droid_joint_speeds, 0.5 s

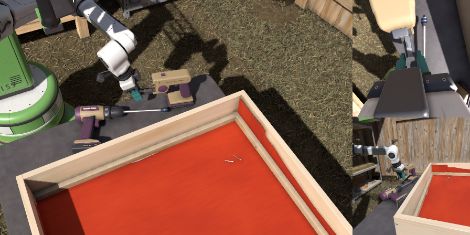R joints -135 75 101 115 -54 -77 -60, 445 428 87, 8 33 -94, 97 -25 0, 30. Torso joints 351. Camera 1314 104 1178, -52 30 -80, 45 89 4

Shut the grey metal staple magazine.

[0.00, -0.01, 0.01, 0.01, 0.01, 0.00, -0.01, 0.81, 0.000]
